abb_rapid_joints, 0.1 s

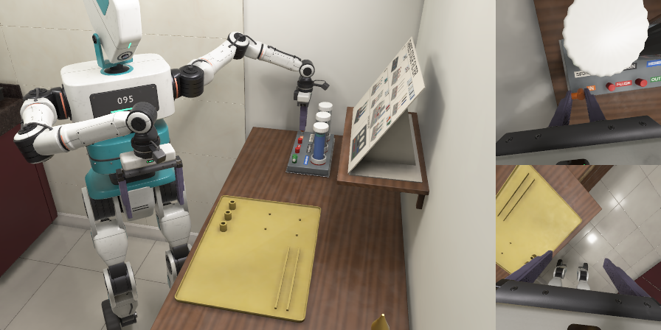R joints 95 7 -75 70 -91 107 -117, 508 -15 252, 0 0 -100, 0 -100 0, 128. L joints 76 130 -107 69 109 -69 -13, -38 754 71, 0 0 -100, 80 -60 0, 30. Torso joints 391. Base. Camera 1507 -177 985, -78 34 -53, 40 91 -1
T_ROB_R: MoveAbsJ [94.7,7.4,-74.7,69.7,-91.2,106.5,-117.2], vmax, fine, tool0;
T_ROB_R: g_MoveTo 128.0;
T_ROB_L: MoveAbsJ [76.1,130.4,-106.7,69.2,109.3,-68.7,-13.3], vmax, fine, tool0;
T_ROB_L: g_MoveTo 30.4;
Set_torso [390.9];
Set_base [0.0,0.0,0.0];

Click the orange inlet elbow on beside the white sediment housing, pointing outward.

T_ROB_L: MoveAbsJ [76.6,129.9,-107.4,68.5,109.4,-68.5,-13.2], vmax, fine, tool0;
T_ROB_L: g_MoveTo 18.4;
Set_base [0.0,0.1,0.0];
